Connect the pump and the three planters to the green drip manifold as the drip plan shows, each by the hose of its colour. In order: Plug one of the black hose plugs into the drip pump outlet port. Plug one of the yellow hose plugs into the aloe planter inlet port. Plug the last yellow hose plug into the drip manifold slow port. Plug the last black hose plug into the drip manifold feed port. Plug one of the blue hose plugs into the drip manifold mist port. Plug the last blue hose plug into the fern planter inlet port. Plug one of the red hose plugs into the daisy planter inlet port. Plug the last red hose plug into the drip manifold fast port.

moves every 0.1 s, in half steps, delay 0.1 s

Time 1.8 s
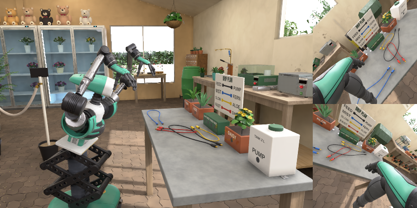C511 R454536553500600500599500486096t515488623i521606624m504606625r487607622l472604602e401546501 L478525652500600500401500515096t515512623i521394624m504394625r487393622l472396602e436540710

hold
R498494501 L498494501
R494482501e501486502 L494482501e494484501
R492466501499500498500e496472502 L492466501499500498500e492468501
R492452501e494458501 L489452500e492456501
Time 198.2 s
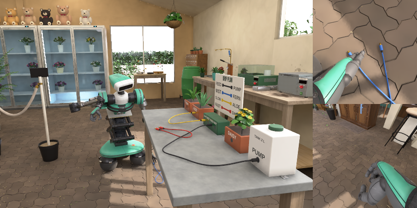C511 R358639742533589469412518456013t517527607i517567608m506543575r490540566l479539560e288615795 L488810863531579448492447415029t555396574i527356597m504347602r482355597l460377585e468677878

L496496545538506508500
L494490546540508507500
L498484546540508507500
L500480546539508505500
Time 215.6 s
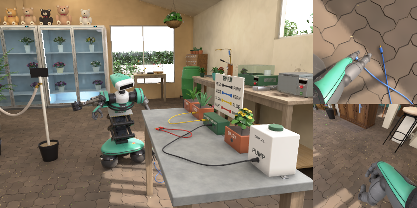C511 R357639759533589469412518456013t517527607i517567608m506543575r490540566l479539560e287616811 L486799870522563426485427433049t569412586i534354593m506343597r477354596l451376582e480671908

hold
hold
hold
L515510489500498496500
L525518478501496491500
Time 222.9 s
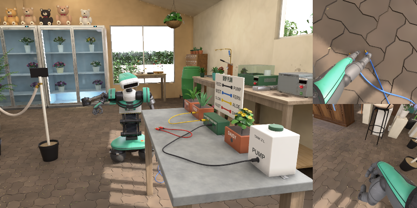C511 R346639802523589461403518483013t517527607i517567608m506543575r490540566l479539560e293616872 L503806870504561421466427441049t569412586i534354593m506343597r477355597l451376582e493676907

Lr500497496 B498504496
B499502497
Lr500498497
B499501499
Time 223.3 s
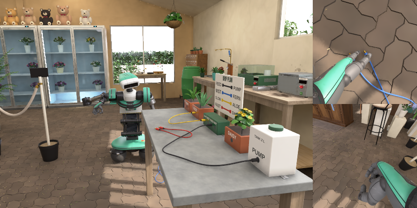C511 R346639803523589461403518484013t517527607i517567608m506543575r490540566l479539560e294616874 L503806869504561421466427441049t569412586i534354593m506343597r477354595l451376582e494676907

B499502499
B498503497
B497504495
B496505494
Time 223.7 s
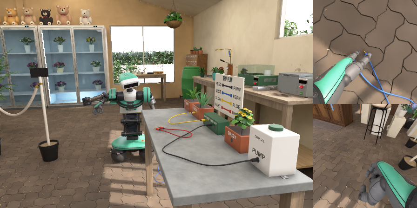C511 R346639804523589461403518484013t517527607i517567608m506543575r490540566l479539560e294616876 L504806870503561421465427441049t569412586i534354593m506343597r477355597l451376582e494676907

Lr500497496 B496507493
B496508492
B495509490
B495509490
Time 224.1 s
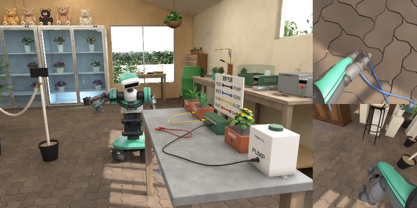C511 R345639809522589460402518487013t517527607i517567608m506543575r490540566l479539560e296616880 L505806870501561421464427442049t569412586i534354593m506343597r477353595l451376582e497676907

B494509490
B494509490
B494509490
B495509490
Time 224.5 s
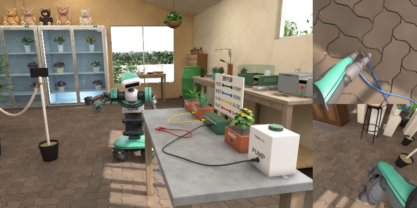C511 R345639813521589460402518489013t517527607i517567608m506543575r490540566l479539560e298616887 L506806870499561421462427444049t569412586i534354593m506343597r477353595l451376582e499676907

Lr500499499 B495508491
B496507492
B496506493
B497506494
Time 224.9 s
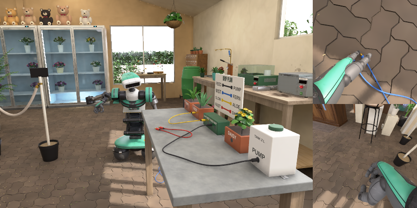C511 R345639817520589459402518492013t517527607i517567608m506543575r490540566l479539560e299616891 L507806869497561421461427444049t569412586i534354593m506343597r477352594l451376582e501676907

B498504495
B498503497
hold
B499501498
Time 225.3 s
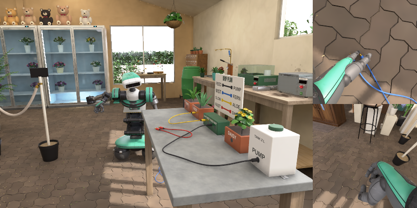C511 R345639818519589459402518493013t517527607i517567608m506543575r490540566l479539560e300616893 L508806870496561421461426445049t569412586i534354593m506343597r477352594l451376582e502676907

B499502497
B497505495
B496507493
B495508491
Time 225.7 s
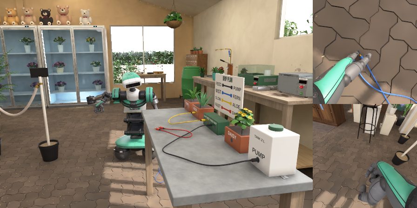C511 R345639820519589459402518494013t517527607i517567608m506543575r490540566l479539560e301616896 L509806869495561421460427445049t569412586i534354593m506343597r477352593l451376582e503676907

B496508491
B496507492
B497506494
B497504496
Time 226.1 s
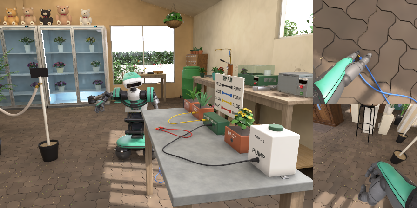C511 R345639824518589458402518496013t517527607i517567608m506543575r490540566l479539560e303616901 L510806869493561421459427446049t569412586i534354593m506343597r477352593l451376582e505676907

hold
hold
hold
hold
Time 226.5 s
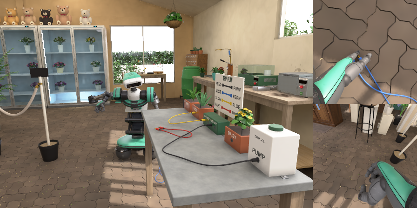C511 R345639824518589458402518497013t517527607i517567608m506543575r490540566l479539560e303616901 L510806869493561421458427446049t569412586i534354593m506343597r477352593l451376582e505676907

hold
hold
L490500498500512500500
L481500497501524502500
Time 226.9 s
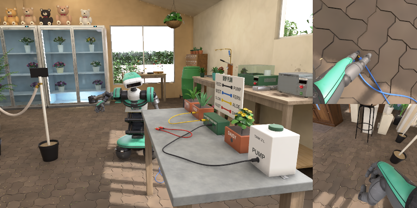C511 R345639824518589458402518497013t517527607i517567608m506543575r490540566l479539560e303616901 L509806869491561422457427448049t569412586i534354593m506343597r477352593l451376582e505676907

L483498496501520502500
hold
L497502499
L500506500
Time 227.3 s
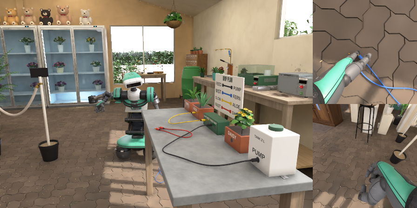C511 R345639824518589458402518497013t517527607i517567608m506543575r490540566l479539560e303616901 L507806869484561423453426451049t569412586i534354593m506343597r477352593l451376582e506676907

hold
hold
hold
L499500503499500498500
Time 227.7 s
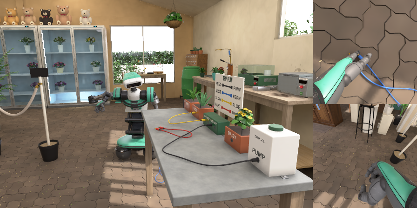C511 R345639824518589458402518497013t517527607i517567608m506543575r490540566l479539560e303616901 L507806869484561423453426451049t569412586i534354593m506343597r477352593l451376582e504677907

L498502501
L498502501
Lm500501501
hold
